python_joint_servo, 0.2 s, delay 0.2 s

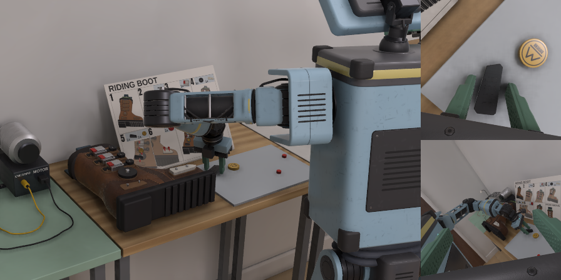R joints 46 48 5 123 -55 70 -3, 343 -204 486, 12 99 -7, 93 -14 -35, 110. L joints 80 63 -99 108 -111 53 12, 430 309 26, 23 -17 -96, -61 -79 -1, 41. Torso joints 513. Base. Camera -1331 857 978, 87 -26 -42, -27 -96 5
right.servo_j([0.801, 0.830, 0.079, 2.140, -0.954, 1.224, -0.048])
right.gripper.move(0.110)
left.servo_j([1.401, 1.106, -1.733, 1.882, -1.933, 0.917, 0.218])
left.gripper.move(0.041)
torso.move(0.513)
base.move(0.000, 0.000, 0.000)

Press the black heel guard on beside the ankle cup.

left.servo_j([1.400, 1.106, -1.733, 1.881, -1.933, 0.916, 0.218])
left.gripper.move(0.016)
